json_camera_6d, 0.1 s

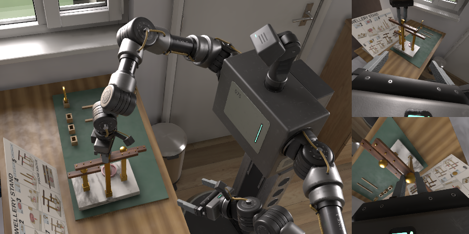R -234 132 1434, -9 65 76, -17 74 -65, 25. L 56 236 1315, -73 -17 66, 66 -43 61, 110. Base. Camera 1503, 9 -64 -76
{"right": {"position": [-0.234, 0.132, 1.434], "rotation": [0.982, 0.185, -0.039, -0.166, 0.741, -0.650], "gripper": 0.025}, "left": {"position": [0.056, 0.236, 1.315], "rotation": [-0.183, -0.884, -0.429, 0.658, -0.435, 0.615], "gripper": 0.110}, "base": [0.000, 0.000, 0.000]}

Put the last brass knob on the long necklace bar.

{"right": {"position": [-0.235, 0.134, 1.436], "rotation": [0.977, 0.205, -0.056, -0.192, 0.736, -0.649], "gripper": 0.014}, "left": {"position": [0.056, 0.236, 1.315], "rotation": [-0.183, -0.884, -0.429, 0.658, -0.434, 0.615], "gripper": 0.110}, "base": [0.000, 0.000, 0.000]}
